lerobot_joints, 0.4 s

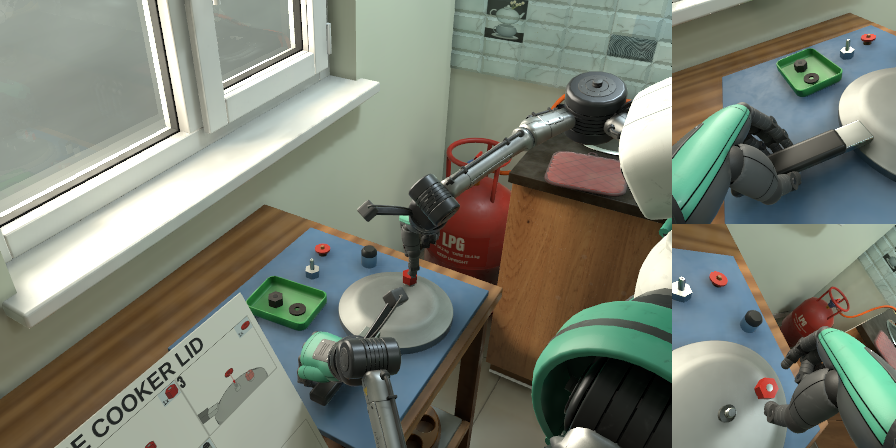R joints 109 28 -107 105 66 -97 124, 511 -102 100, -1 0 -100, 68 -74 0, 28, tips 15 17 124, 15 77 125, 6 43 74, -10 41 66, -21 39 59. L joints 13 40 -17 128 30 -70 53, 476 145 45, 9 -40 -91, -99 -12 -4, 26, tips 14 -24 124, 21 -66 125, 4 -66 125, -13 -65 122, -28 -65 109. Torso joints 230. Base. Camera -2 690 819, 54 -62 -56, -76 -64 -3
{"right_j1.pos": 108.9, "right_j2.pos": 28.5, "right_j3.pos": -106.9, "right_j4.pos": 105.2, "right_j5.pos": 65.7, "right_j6.pos": -97.1, "right_j7.pos": 123.7, "right_grip.pos": 29, "right_thumb_x.pos": 15.0, "right_thumb_y.pos": 17.1, "right_thumb_z.pos": 124.0, "right_index_x.pos": 15.1, "right_index_y.pos": 76.9, "right_index_z.pos": 125.2, "right_middle_x.pos": 6.0, "right_middle_y.pos": 43.2, "right_middle_z.pos": 73.7, "right_ring_x.pos": -10.2, "right_ring_y.pos": 40.5, "right_ring_z.pos": 66.3, "right_little_x.pos": -21.3, "right_little_y.pos": 38.9, "right_little_z.pos": 59.0, "left_j1.pos": 13.5, "left_j2.pos": 39.6, "left_j3.pos": -16.9, "left_j4.pos": 128.3, "left_j5.pos": 30.3, "left_j6.pos": -70.4, "left_j7.pos": 53.0, "left_grip.pos": 27, "left_thumb_x.pos": 14.5, "left_thumb_y.pos": -24.5, "left_thumb_z.pos": 124.4, "left_index_x.pos": 21.0, "left_index_y.pos": -65.7, "left_index_z.pos": 125.5, "left_middle_x.pos": 4.2, "left_middle_y.pos": -65.7, "left_middle_z.pos": 125.3, "left_ring_x.pos": -12.7, "left_ring_y.pos": -65.2, "left_ring_z.pos": 121.7, "left_little_x.pos": -28.0, "left_little_y.pos": -64.5, "left_little_z.pos": 108.9, "t1.pos": 230.3, "forward.pos": 0.0, "left.pos": 0.0, "turn_left.pos": 0.0}

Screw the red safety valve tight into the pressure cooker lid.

{"right_j1.pos": 108.8, "right_j2.pos": 28.4, "right_j3.pos": -106.9, "right_j4.pos": 105.1, "right_j5.pos": 65.6, "right_j6.pos": -97.1, "right_j7.pos": 123.7, "right_grip.pos": 64, "right_thumb_x.pos": 15.0, "right_thumb_y.pos": -4.4, "right_thumb_z.pos": 124.8, "right_index_x.pos": 19.6, "right_index_y.pos": 98.3, "right_index_z.pos": 126.0, "right_middle_x.pos": 5.0, "right_middle_y.pos": 71.5, "right_middle_z.pos": 115.8, "right_ring_x.pos": -10.3, "right_ring_y.pos": 40.6, "right_ring_z.pos": 65.6, "right_little_x.pos": -20.7, "right_little_y.pos": 39.0, "right_little_z.pos": 59.4, "left_j1.pos": 13.5, "left_j2.pos": 39.4, "left_j3.pos": -17.0, "left_j4.pos": 128.3, "left_j5.pos": 29.7, "left_j6.pos": -70.4, "left_j7.pos": 53.3, "left_grip.pos": 12, "left_thumb_x.pos": 19.2, "left_thumb_y.pos": -55.6, "left_thumb_z.pos": 113.4, "left_index_x.pos": 20.3, "left_index_y.pos": -49.2, "left_index_z.pos": 119.6, "left_middle_x.pos": 4.7, "left_middle_y.pos": -56.9, "left_middle_z.pos": 122.1, "left_ring_x.pos": -12.5, "left_ring_y.pos": -60.5, "left_ring_z.pos": 120.0, "left_little_x.pos": -28.5, "left_little_y.pos": -62.0, "left_little_z.pos": 108.7, "t1.pos": 230.2, "forward.pos": 0.0, "left.pos": -0.1, "turn_left.pos": 0.0}
